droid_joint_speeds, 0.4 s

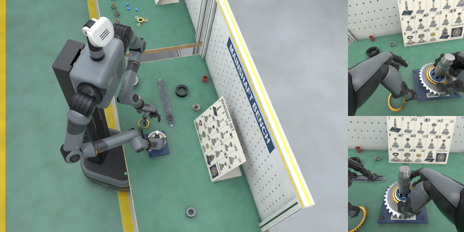R joints -12 35 -45 111 22 -33 41, 364 -53 85, -18 51 -84, 97 22 -8, 35, tips 19 14 120, 27 86 120, 6 45 64, -14 43 57. L joints 4 38 -84 116 -30 -84 146, 302 37 117, 22 -39 -89, -69 -71 14, 52, tips 16 0 123, 28 -93 125, 6 -43 75, -13 -40 66. Torso joints 860. Base. Camera 612 -867 1922, -9 48 -87, 95 30 6

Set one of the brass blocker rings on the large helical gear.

[0.00, 0.00, 0.00, 0.00, 0.00, 0.00, 0.00, 0.60, -0.005, -0.030, 0.014, 0.004, 0.041, 0.016, 0.000, 0.000, 0.000, 0.000, 0.000, 0.000, 0.00, 0.00, 0.00, 0.00, 0.00, 0.00, 0.00, 0.46, 0.000, 0.000, 0.000, 0.000, 0.000, 0.000, 0.000, 0.000, 0.000, 0.000, 0.000, 0.000, 0.000, 0.000, 0.000, 0.000]
